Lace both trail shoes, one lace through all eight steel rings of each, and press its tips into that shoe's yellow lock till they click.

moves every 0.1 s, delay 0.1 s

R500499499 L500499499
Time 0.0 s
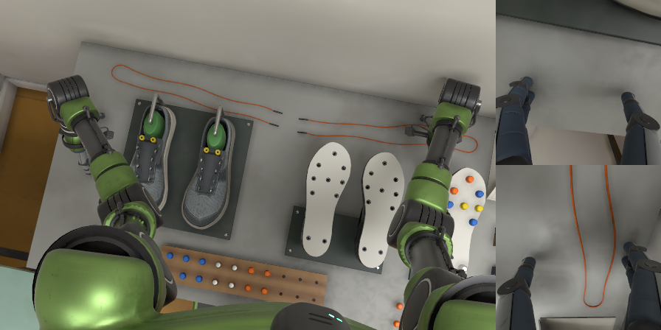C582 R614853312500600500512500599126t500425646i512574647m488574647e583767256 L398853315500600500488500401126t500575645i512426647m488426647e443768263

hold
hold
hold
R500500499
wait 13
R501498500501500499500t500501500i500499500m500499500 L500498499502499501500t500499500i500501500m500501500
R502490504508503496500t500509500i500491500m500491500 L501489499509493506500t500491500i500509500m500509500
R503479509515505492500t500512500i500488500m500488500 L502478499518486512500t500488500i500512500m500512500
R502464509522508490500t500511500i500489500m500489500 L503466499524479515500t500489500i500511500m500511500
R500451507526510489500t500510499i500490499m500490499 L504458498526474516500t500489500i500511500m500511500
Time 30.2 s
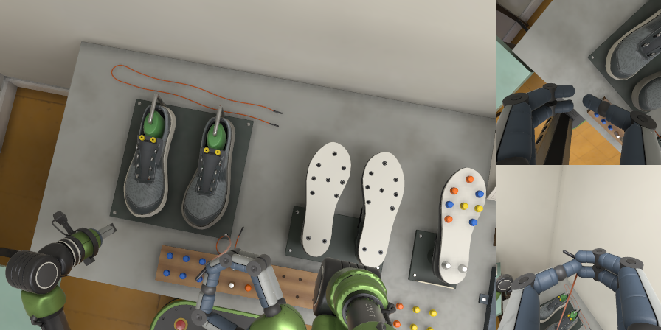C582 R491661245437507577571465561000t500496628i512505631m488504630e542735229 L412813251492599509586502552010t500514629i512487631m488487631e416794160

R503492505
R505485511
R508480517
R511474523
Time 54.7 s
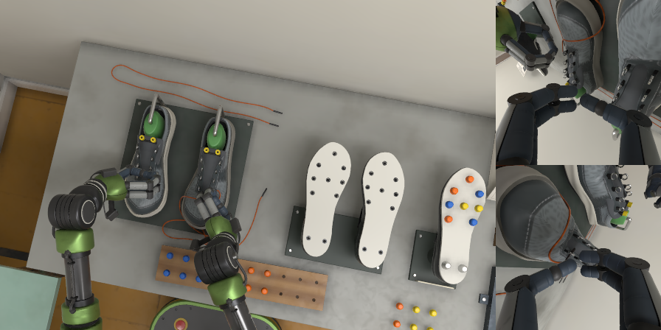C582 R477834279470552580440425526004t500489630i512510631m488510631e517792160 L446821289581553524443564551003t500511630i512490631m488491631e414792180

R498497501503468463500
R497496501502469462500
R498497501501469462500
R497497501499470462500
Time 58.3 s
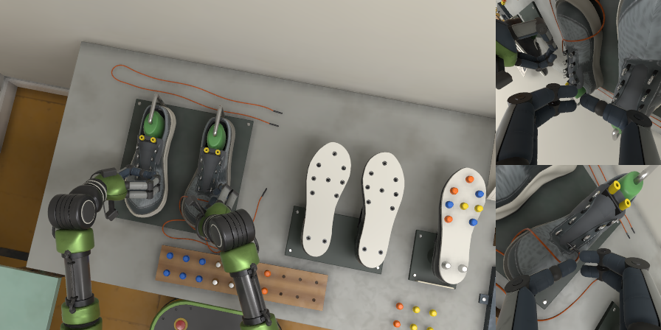C582 R481837279501584554573463557004t500489630i512510631m488510631e515788176 L446821289581553524443564551003t500511630i512490631m488491631e414792180

R501511505
R500509505
R501506503
Rt500505500i500496500m500496500
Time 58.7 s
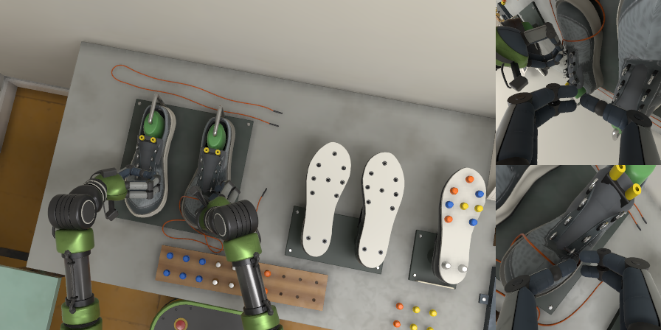C582 R481840281501586551576467555003t500489629i512510631m488510631e515787178 L446821289581553525443564551003t500511630i512490631m488491631e414792180

Ri500495500m500495500
Rt500504501i500495500m500495500
Rt500501500i500498499m500498499
Rt500503498i500497498m500497498
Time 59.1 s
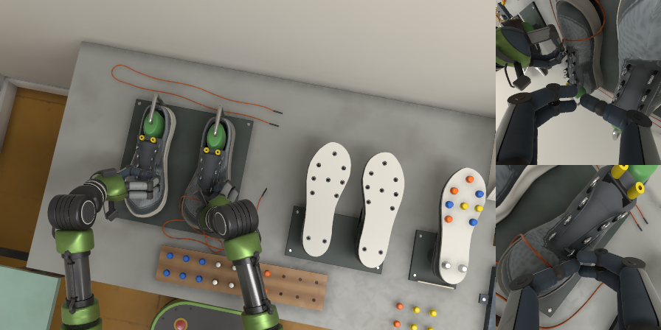C582 R481841281501586551576466555000t500494629i512506631m488505631e515787178 L446821289581553525443564551003t500511630i512490631m488491631e414792180

Rt500503498i500496498m500496498
hold
hold
Rm500498499
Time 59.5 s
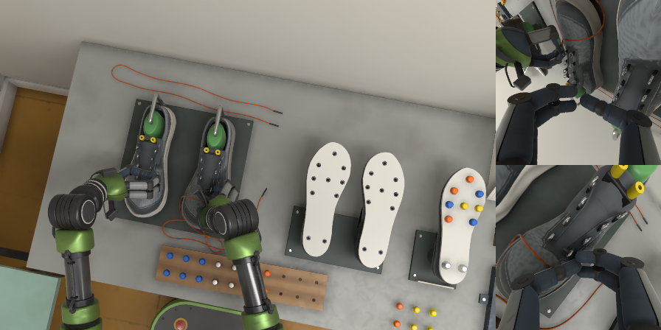C582 R481841281501586551576466555000t500495628i512505630m488504630e515787178 L446821289581553524443564551003t500511630i512490631m488491631e414792180

hold
hold
R499499499498502502500
R498498499495504505500
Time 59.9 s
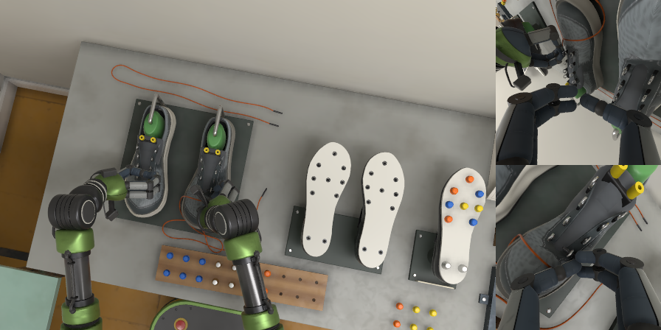C582 R481841281501586551576466555000t500495628i512505630m488504630e515787179 L446821289581553524443564551003t500511630i512490631m488491631e414792180

R498497500493505507500
R498496500493505507500
R499497500495504505500
hold
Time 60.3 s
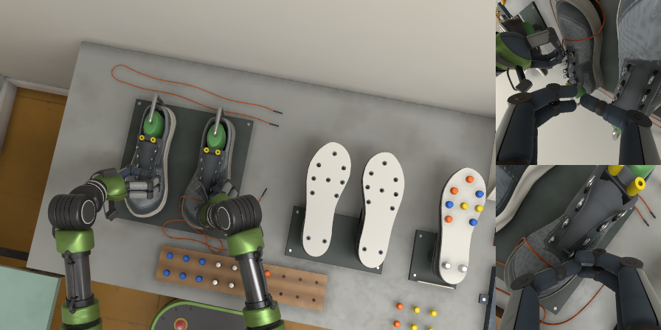C582 R480840281497590544581476553000t500495628i512504630m488504630e515786182 L446821289581553524443564551003t500511630i512490631m488491631e414792180

Rt500501500i500500499m500500499
Rt500497501i500503500m500503500
Rt500494501i500505500m500505500
R500499499m500505501
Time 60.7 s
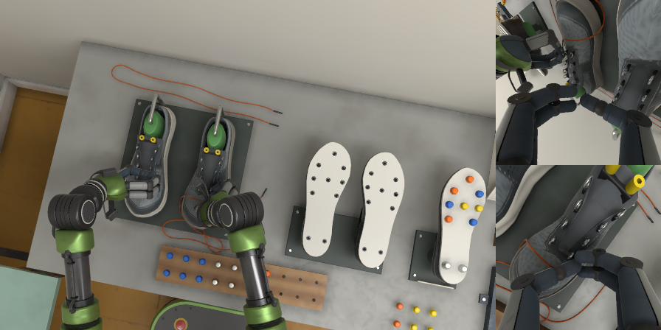C582 R480840281497590543583478552000t500494628i512505630m488505630e515786182 L446821289581553525443564551003t500511630i512490631m488491631e414792180

Rt500496501
hold
Rt500498501
R500498498t500498501
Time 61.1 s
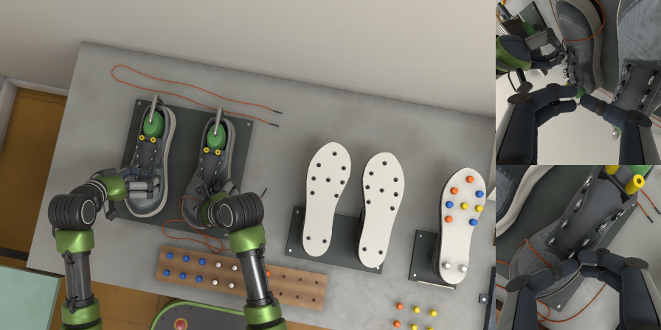C582 R480840281497590543583478552002t500490629i512509630m488509631e515786182 L446821289581553524443564551003t500511630i512490631m488491631e414792180

R500491495
R500484492502498498500t500498501
R499483490510489493500t500499501
R499486491519479486500t500501500
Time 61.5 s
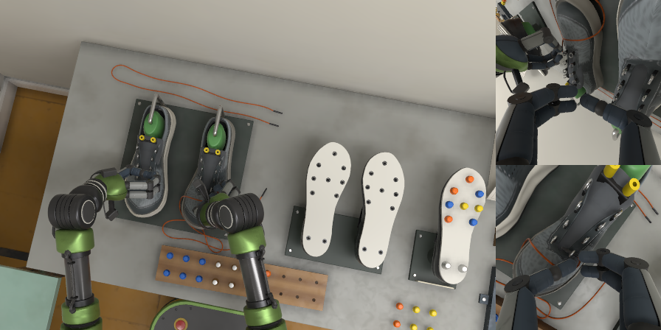C582 R480837280497590544581476553004t500489630i512509630m488509631e515787179 L446821289581553524443564551003t500511630i512490631m488491631e414792180

R498492494524471481500t500501500
R498496496525468477500
R498499498524466475500
R498500499522465474500
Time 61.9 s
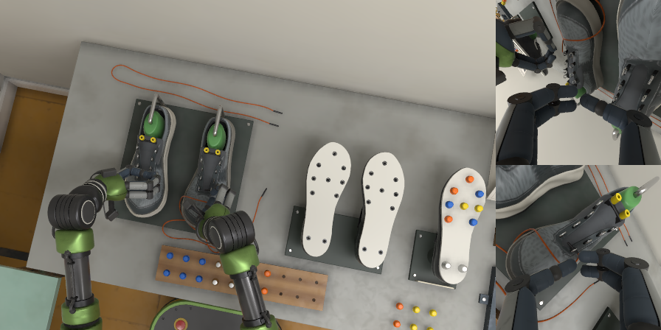C582 R479834279497575566553445565003t500489630i512509630m488510631e515790169 L446821289581553524443564551003t500511630i512490631m488491631e414792180

R498499499520464473500
R498499499518464472500
R498499499516464471500
R498499500514464470500
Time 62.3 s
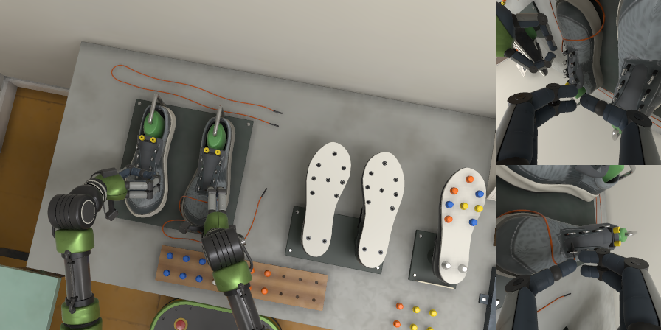C582 R478834279486559579503420560003t500489630i512509630m488510631e516791164 L446821289581553524443564551003t500511630i512490631m488491631e414792180

R498499500512464468500
R499499500511464467500
R498498501509465467500
R498498501507466466500
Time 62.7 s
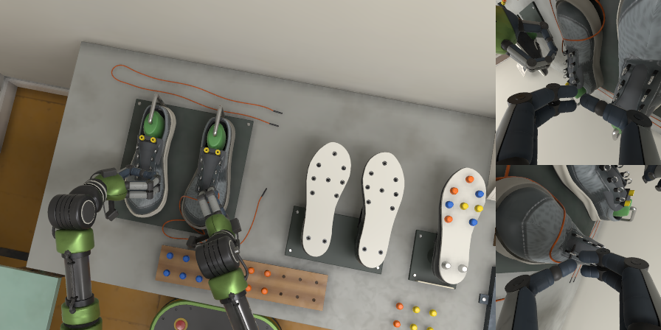C582 R477833279473555579451422538003t500489630i512509630m488510631e516792162 L446821289581553524443564551003t500511630i512490631m488491631e414792180

R498497501505466465500
R498497501504467464500
R497497501503468463500
R497497501502469462500
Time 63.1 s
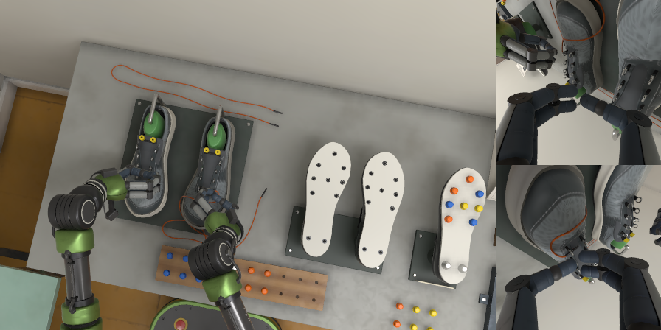C582 R476833280467563570414449505003t500489630i512509630m488510631e515791163 L446821289581553524443564551003t500511630i512490631m488491631e414792180

R497497501500469461500
R497498501498471462500
R496501502498476467500
R496504504498482474500
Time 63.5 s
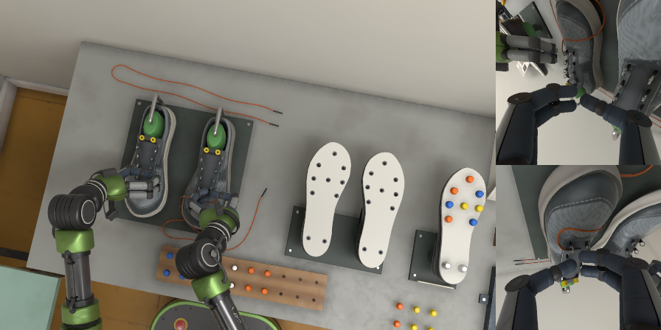C582 R475833280475576560405491471003t500489630i512509630m488510631e512791166 L446821289581553525443564551003t500511630i512490631m488491631e414792180

R498504503499489483500
hold
R500500499
hold
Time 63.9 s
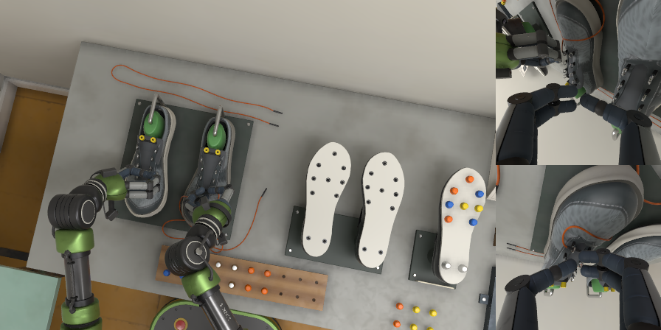C582 R475834282483581556409509459003t500489630i512509630m488510631e510790167 L446821289581553524443564551003t500511630i512490631m488491631e414792180

hold
hold
R500501499501493500500
R500503500502486499500
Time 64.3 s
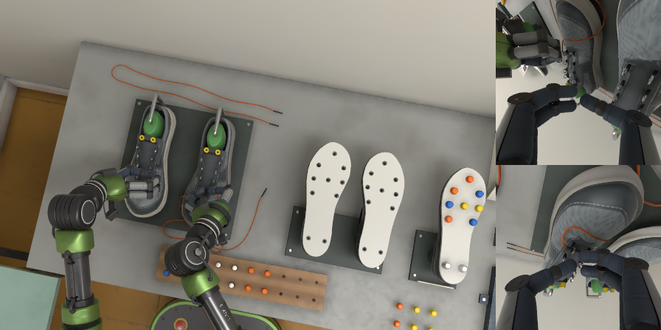C582 R474834281482581556410510457003t500489630i512509630m488510631e511790167 L446821289581553524443564551003t500511630i512490631m488491631e414792180

R499504500503480499500
R499504500504479499500
R499504500504479499500
R499505500504479499500
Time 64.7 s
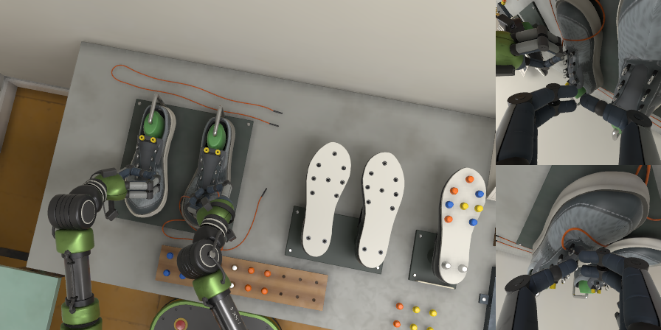C582 R474836282470579553423513438003t500489630i512509630m488510631e514791163 L446821289581553524443564551003t500511630i512490631m488491631e414792180

R498507502503484499500
R497508503502489500500
R497506503501495500500
hold
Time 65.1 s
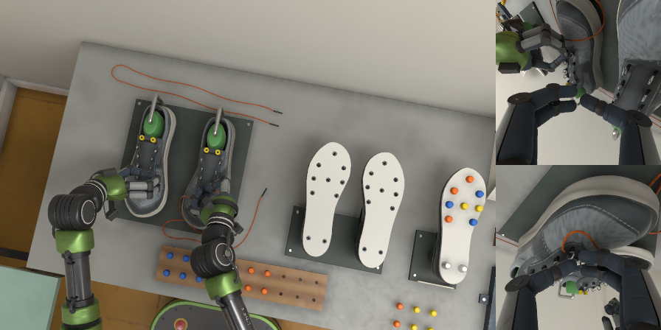C582 R473838283463578550434515427002t500490629i512509630m488510631e515792163 L446821289581553525443564551003t500511630i512490631m488491631e414792180

hold
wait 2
Rt500504501i500495501m500495500
hold
Rt500502500i500498500m500497500
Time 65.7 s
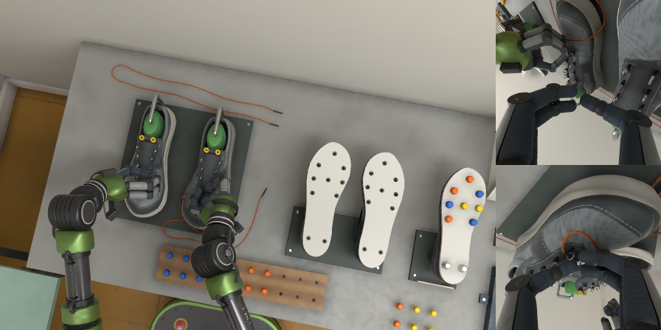C582 R472838283463578550434515427000t500492629i512507631m488508631e515792163 L446821289581553525443564551003t500511630i512490631m488491631e414792180

R500501500t500502498i500498498m500498499
Rt500505497i500496498m500497499
hold
hold
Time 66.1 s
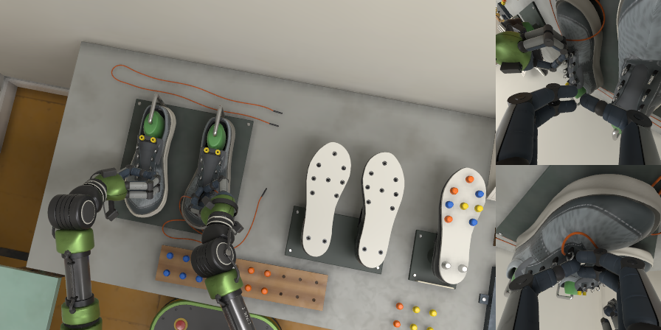C582 R472839283462578550434515426000t500494628i512506630m488504629e515792163 L446821289581553525443564551003t500511630i512490631m488491631e414792180

hold
Rt500503498
Ri500496498
hold
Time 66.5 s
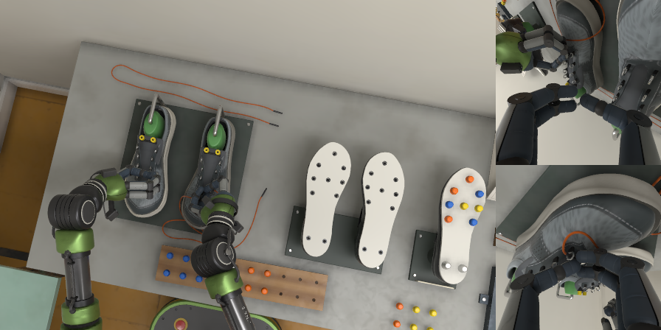C582 R472838283462578550434515426000t500495629i512506631m488504630e515792163 L446821289581553525443564551003t500511630i512490631m488491631e414792180

hold
R499499500501501511500 L492494501496491490500t500501500i500499500m500499500
R496496500501502521500 L484488502491483480500
R493493499502503527500 L477483503487476471500
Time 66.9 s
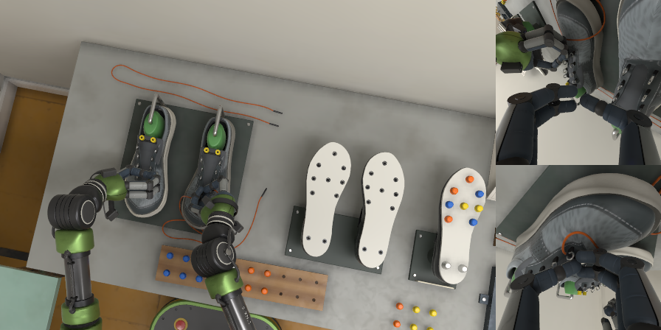C582 R472838283458576550433511427000t500495628i512505630m488504630e516792162 L444820289583549527444568547004t500511630i512490631m488491631e414793180

R489489498502503527500 L475481503486474469500m500499500
R487485497502503528500 L475481502486473468500
R488481497502503529500 L476481502486473468500
R490479499502504531500 L478480501485474467500
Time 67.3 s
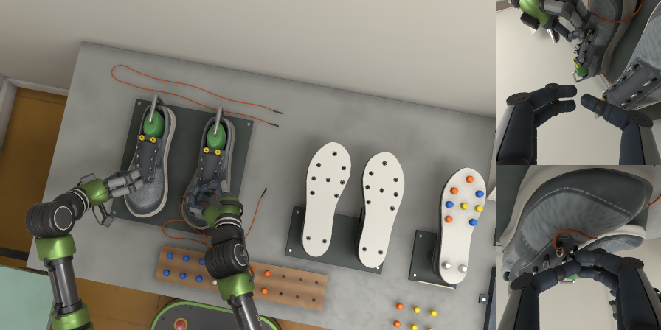C582 R468834283438558553430490429000t500495628i512505631m488504630e518792159 L436814291584523548464591519005t500512630i512490631m488490631e413793175

R493477500502504532500 L480479501485475467500
R495473502502503533500 L483477500484476467500
R496469503502503532500 L486475499484478466500
R500463504502503532500 L489473498484479465500
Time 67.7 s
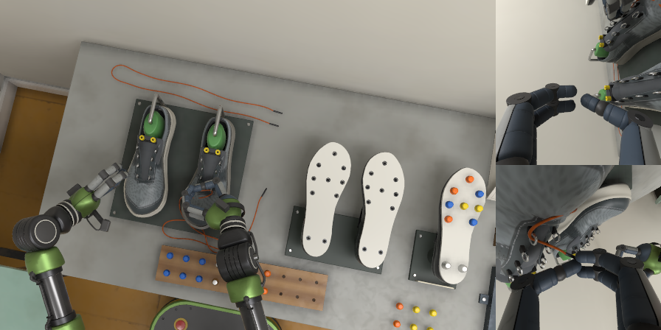C582 R464825283423530556436465432000t500495628i512505631m488504630e520793157 L429806292572503570500600496005t500512630i512490631m488490631e413794170

R503459504501502532500 L492470497484481464500
R508452506499500532500 L496468496483482463500
R510445508498497530500 L499465495483484462500
R509438510497494523500 L502463493483487462500
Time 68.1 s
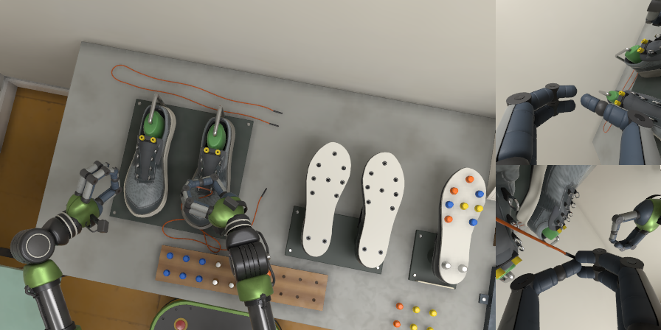C582 R465810285419501558452443433000t500495628i512505631m488504630e521793157 L426795291552491585544588483005t500512630i512490631m488490631e415794164

R504435510495490516500 L504461493483491461500
R497433509494486508500 L506459492482495461500
R491433509493483502500 L506458492481498460500
R487433509492482498500 L506457492480501461500
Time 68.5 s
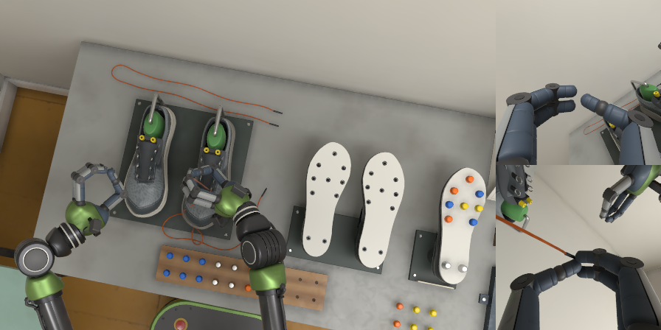C582 R466788289413489548471431433000t500495628i512505631m488504630e520791167 L427782289537489592580554475005t500512630i512490631m488490631e416794161

R486433509491481497500 L506457492479504461500
R486433508491481496500 L506456492479507462500
R486433508492481496500 L506455492479510463500
R486433508492481497500 L505454492478513465500
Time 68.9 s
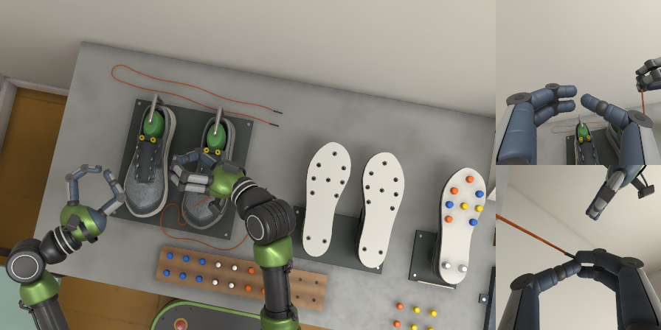C582 R461766292404496529483425435000t500495628i512505631m488504630e519784186 L429767287537495593593505463005t500512630i512490631m488490631e415794163

R485433508492482497500 L504454492477516466500
R486434507493485498500 L504454492477519468500
R486436506495487498500 L504454493477522470500
R488443505496491498500 L504455493477525472500
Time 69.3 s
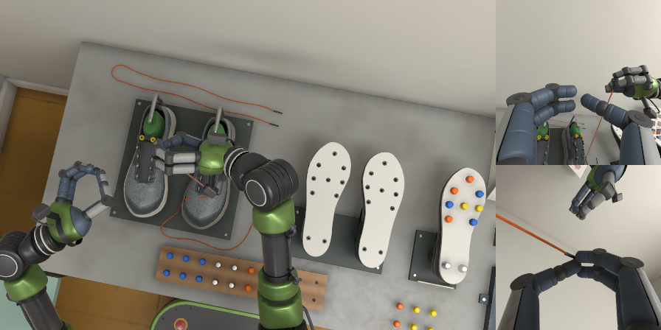C582 R456743295400501510493420440000t500495628i512505631m488504630e517770206 L431752285553501585577458452005t500512630i512490631m488490631e412793172

R490449504497493499500 L505456494477527475500
R492459503 L510458497477529478500
R494468502 L517460501478530481500
R498483501500499500500t500502499i500497498 L529471509484523487500
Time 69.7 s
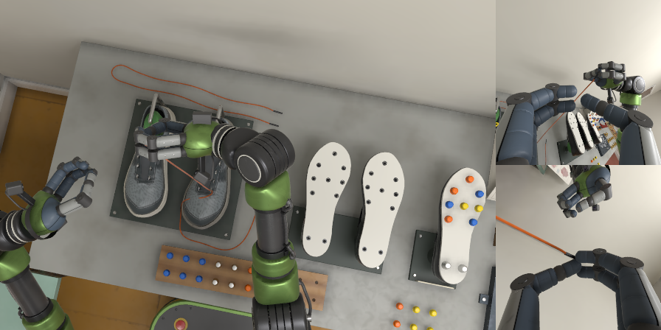C582 R452727296400502502497418442000t500495628i512505631m488504630e515761215 L433737283578502563543426449005t500512630i512490631m488490631e407791188

R501496499t500501500i500498499m500499500 L537483515491514492500
Rt500500501m500500501 L539493517
Rm500499500 L533497514
Rt500501500 L521498508
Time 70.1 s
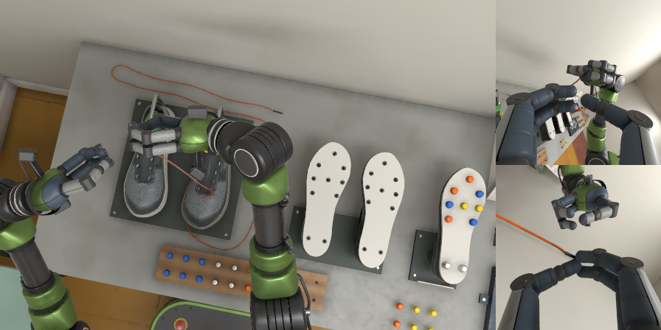C582 R452725297400503501497418442000t500495629i512505631m488504630e515760216 L445731288587500548527417452005t500512630i512490631m488490631e408788196

L510499503
hold
hold
hold
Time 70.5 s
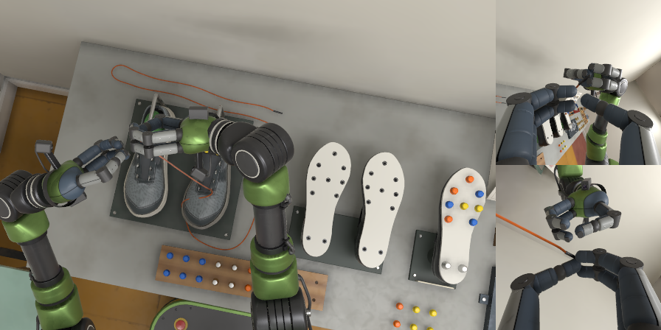C582 R452725296400503501497418442000t500495629i512505631m488504630e515760216 L449731290587500549527417452005t500512630i512490631m488490631e409788197

hold
hold
L501499498
R502499498 L501498498
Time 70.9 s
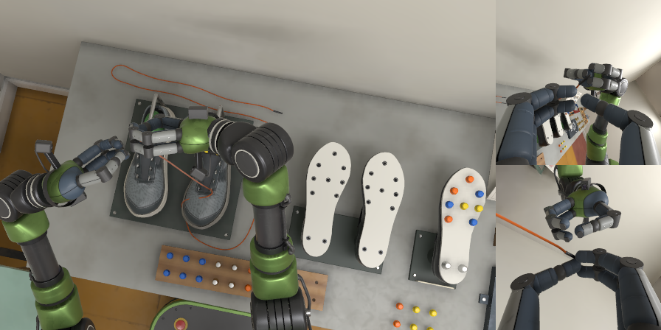C582 R452725296400502501497418442000t500495629i512505631m488504630e515760216 L449731290587500549527417452005t500512630i512490631m488490631e409788197

hold
hold
hold
hold
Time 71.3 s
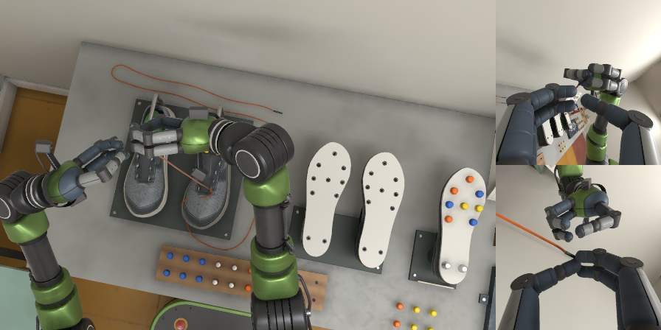C582 R452725296400503501497418442000t500495629i512505631m488504630e515760216 L449731290587500549527417452005t500512630i512490631m488490631e409788197

hold
hold
hold
hold
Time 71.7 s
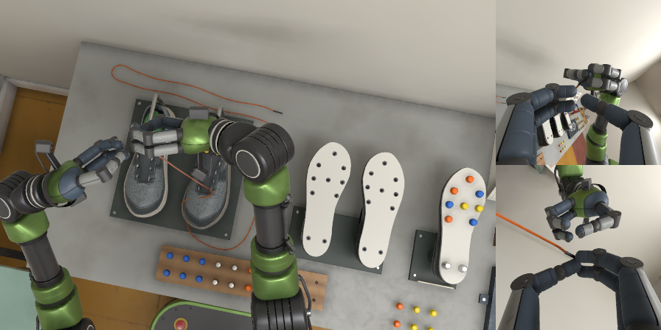C582 R452725296400503501497418442000t500495629i512505631m488504630e515760216 L449731290587500549527417452005t500512630i512490631m488490631e409788197

hold
hold
hold
hold
